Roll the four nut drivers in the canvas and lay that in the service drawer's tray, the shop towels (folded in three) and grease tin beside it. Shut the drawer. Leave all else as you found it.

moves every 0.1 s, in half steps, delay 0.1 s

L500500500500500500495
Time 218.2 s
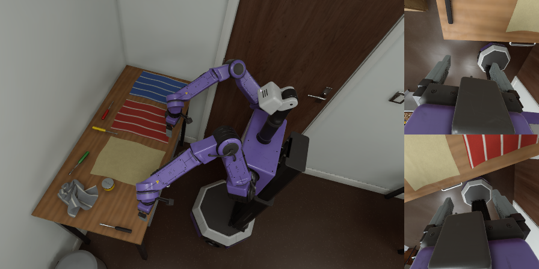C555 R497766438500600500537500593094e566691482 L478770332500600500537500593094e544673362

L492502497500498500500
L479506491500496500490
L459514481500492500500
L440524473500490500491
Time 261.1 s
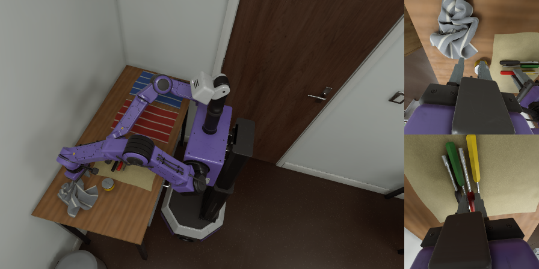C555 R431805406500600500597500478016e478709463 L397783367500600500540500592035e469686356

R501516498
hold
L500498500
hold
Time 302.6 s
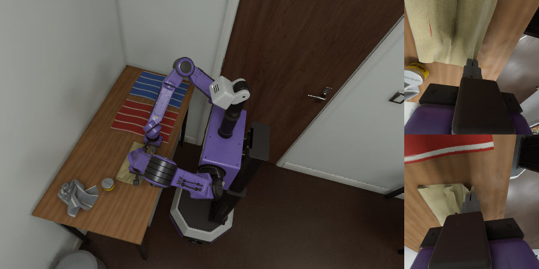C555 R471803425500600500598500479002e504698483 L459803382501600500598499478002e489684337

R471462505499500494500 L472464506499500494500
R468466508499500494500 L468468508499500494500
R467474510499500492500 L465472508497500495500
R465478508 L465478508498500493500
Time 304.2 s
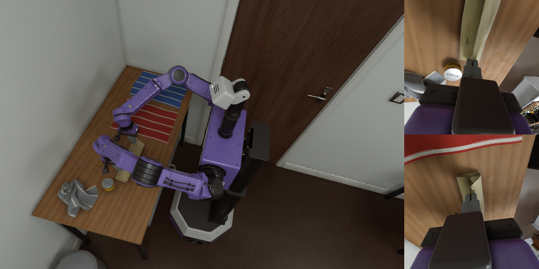C555 R443794431519598496596481478002e497708479 L432794388519598496596481479002e477697342

R468530508498500493500 L467530507498500493500
R471530508499500494500 L471530505498500493500
R475532506499500494500 L475532506499500494500
R476534504499500494500 L478534506499500494500
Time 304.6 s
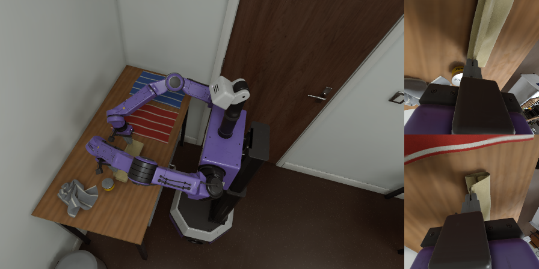C555 R437799433523597495595476479002e494716475 L426799389524597495595475479002e472706347

R482534504 L482534504
R486528505500500497500 L486528502498500496500
R492520504500500497500 L490520503
R493512502 L494512501
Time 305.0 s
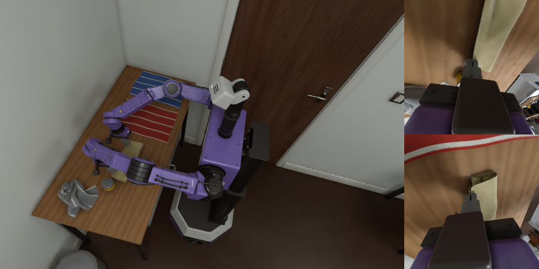C555 R434805434526596495594473479002e491723471 L423805390527596494594472479002e470713350

hold
L498502499
hold
hold
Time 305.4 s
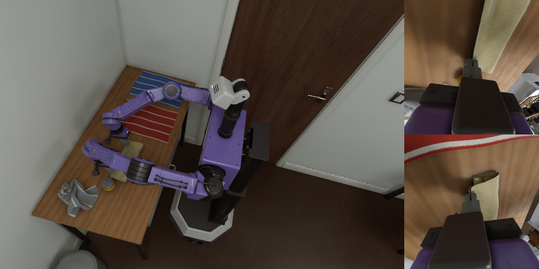C555 R433806434527596495594473479002e491726470 L422806390527596494594472479002e469715351

R502500501
R502502501
R503504500 L503504500
R504508498498500499500 L504508501
R504512498500500497500 L504512501498500499500
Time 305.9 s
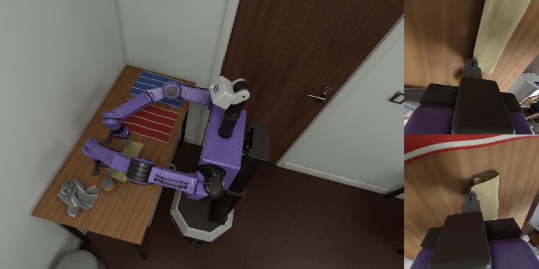C555 R433806434527596494594473479002e491726470 L422806390527596494594472479002e469715351

R506516499 L504514501
R506516499500500497500 L504514501500500497500
R503514500 L506514499
R503508500498500499500
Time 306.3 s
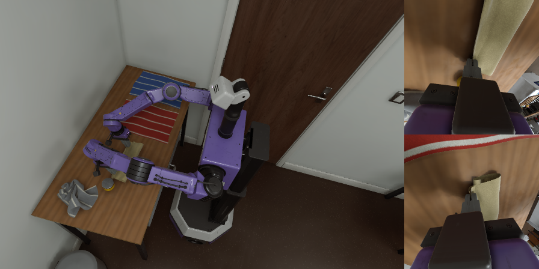C555 R434809434528596494593471479002e491727470 L423809390528596493594471479002e469716352

hold
hold
hold
R497500500500500500510 L496500502500500500510
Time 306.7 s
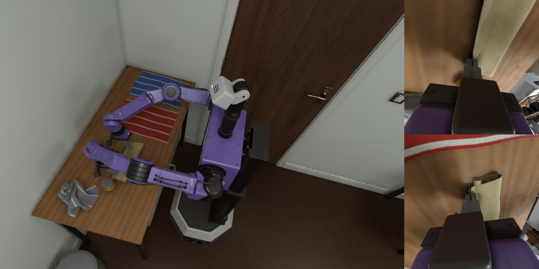C555 R435810433529596494593471479002e491728470 L424810390528596494593471479002e469717352

R492500501500500500520 L493500502500502500520
R489500501 L490502503
R490502503 L489502501
R493500502
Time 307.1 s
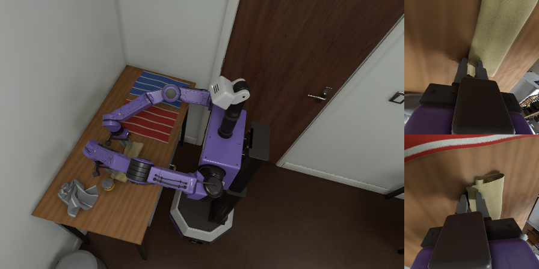C555 R433810434529596493593471479022e490729469 L422810391528596493593471478022e468718353

R497500500
hold
hold
R500494500 L500486500500498503500
R500488500500500503500 L499470502501498506503
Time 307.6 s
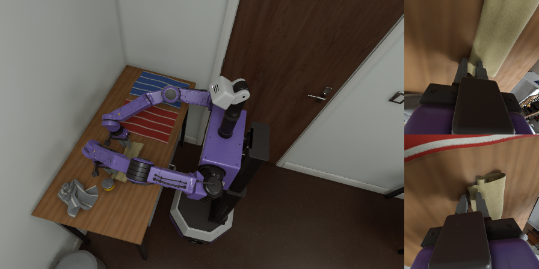C555 R433810434529596494593471479022e490730468 L422810391528596493593471478022e468719353

R500476500 L497450500503498512500
R500468500502500507500 L498438499503500515503e518442474
R502464501501500508500 L499438494504500518500e520440468
R502464501503500510503 L500446490503500515500
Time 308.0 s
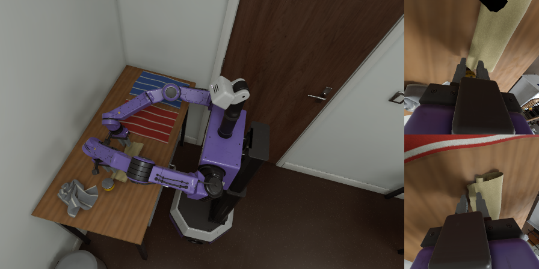C555 R432807434527596494594473479022e491727469 L421803391522597495595477479027e470711350

R500468500503500510500 L503456477502500514500
R500470500503500510505 L506462464503500512500
R502474497503500510500 L511464450503500512500
R506474492501500511509 L514466437503500512503
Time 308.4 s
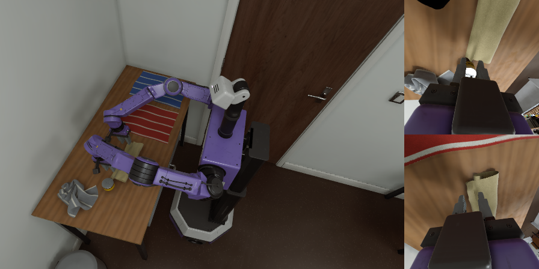C555 R433801434521598496595479479031e492720472 L421794387513599497597487479027e474702344

R511476486503500512500 L516470424503500512500
R513478480503500512512 L521474412503500510500
R517482475503500512500e513464503 L524478402501500508500
R518482474502500514513e514462501 L527480391499500507500
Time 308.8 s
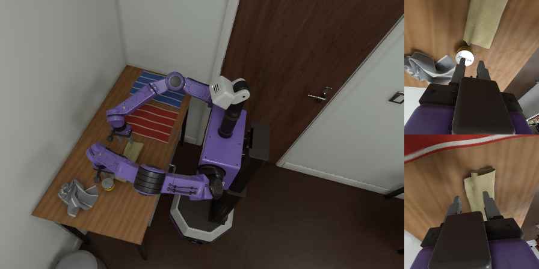C555 R434796432513599497597487478052e494714475 L424788374505600499598495479030e481694331

R521484470503500515500 L528486383501500506500
R522486469503500515505 L530488381
R518490474503500512500 L526494399500500503500e549502421
R513494480501500508500 L520498426
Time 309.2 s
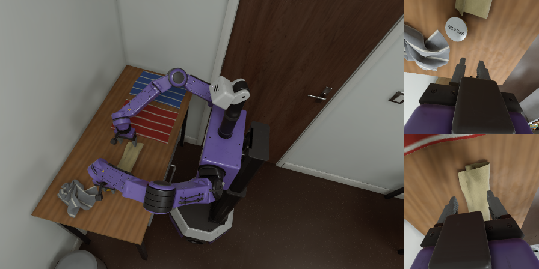C555 R438794427504600499597496478070e497707475 L429785354500600500598500479030e492690315

L511502460
hold
L500500497
hold
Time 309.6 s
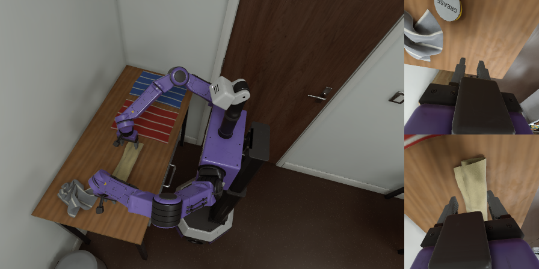C555 R439793424500600500598500478070e498705474 L432785344499600500598501478030e496691307

hold
hold
hold
R515506497500500500508
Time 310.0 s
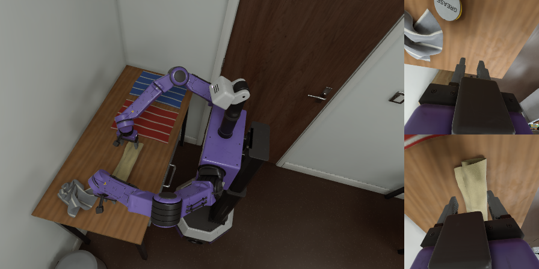C555 R439793424500600500598500478070e498705475 L432785344500600500598500478030e496691308

R531512493500500500518
R545520487
R548526487502500501506
R543534488
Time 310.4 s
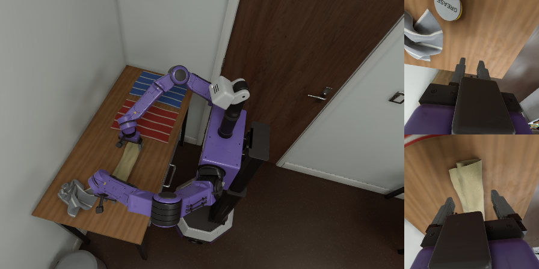C555 R443795423500600500598500478088e499704476 L432785344500600500598500478030e496691308

R535540492
R522544494
R511546499
R503544500
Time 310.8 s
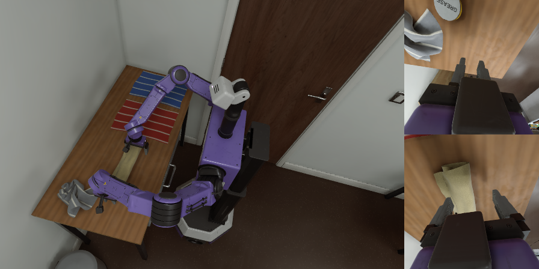C555 R450802421500600501598500478094e498705476 L432785344500600500598500479030e496691308

R500538500
R498524499
hold
hold
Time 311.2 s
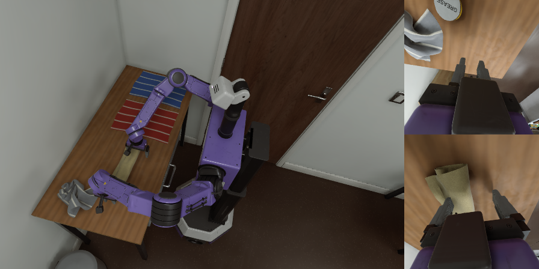C555 R450809421500600500598500478094e496709475 L432785344500600500598500478030e496691308

hold
R498504503
R495506503498500499500
R489508504
R488504503
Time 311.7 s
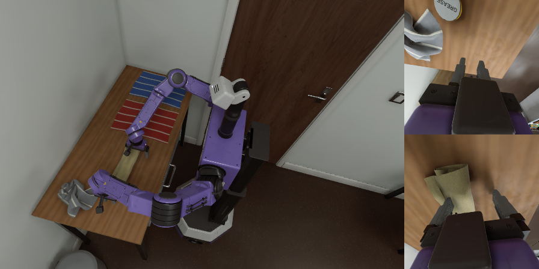C555 R450809421500600500598500478094e496709475 L432785344500600500598500478030e496691308

R488500503
R489496504
R489494504
R488492503
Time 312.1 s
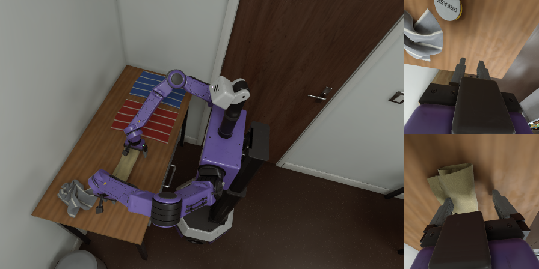C555 R448810422500600500598500478094e495711475 L432785344500600500598500478030e496691308

R486492502
R485492503
R485494503
R483496505
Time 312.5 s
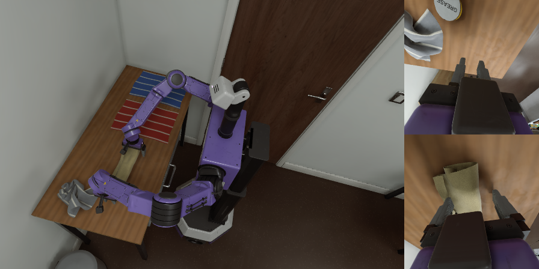C555 R445808422500600500598500478094e495711475 L432785344500600500598500478030e496691308

R485500503
R483502505
R488504503
R488506503
